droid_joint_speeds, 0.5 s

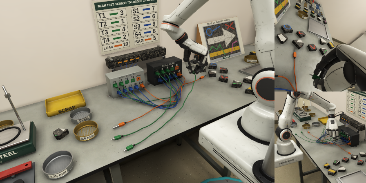R joints -6 16 110 -60 91 109, 519 -85 119, 3 -1 -100, -43 -90 0, 9, tips 21 51 176, 34 80 178, 9 81 177, -15 60 80, -31 59 72. Torso joints 468. Base. Camera -204 583 539, 80 -35 -49, -44 -89 -9

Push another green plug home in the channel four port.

[-0.09, 0.17, -0.24, -0.08, -0.28, -0.31, 1.00, 0.000, 0.000, 0.000, 0.000, 0.000, 0.000, 0.000, 0.000, 0.000, 0.000, 0.000, 0.000, 0.000, 0.000, 0.000, 0.000, 0.000, 0.000, 0.000]
